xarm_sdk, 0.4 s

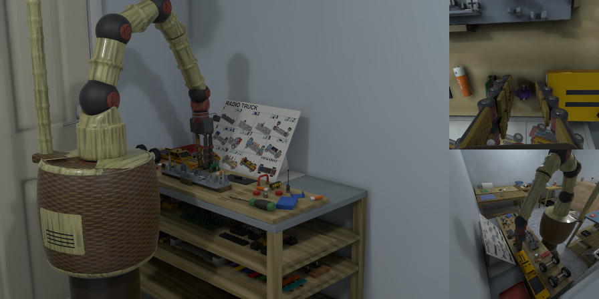R 572 -68 51, -2 -7 -100, 31 95 -7, 35. Camera -1469 -1260 697, 85 46 -25, 47 -88 -1
arm.set_servo_cartesian([571.7, -68.0, 50.9, -176.1, 0.3, 162.1])
arm.set_gripper_position(223)

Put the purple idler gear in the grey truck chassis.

arm.set_servo_cartesian([571.7, -68.0, 50.7, -176.3, 0.4, 162.1])
arm.set_gripper_position(0)
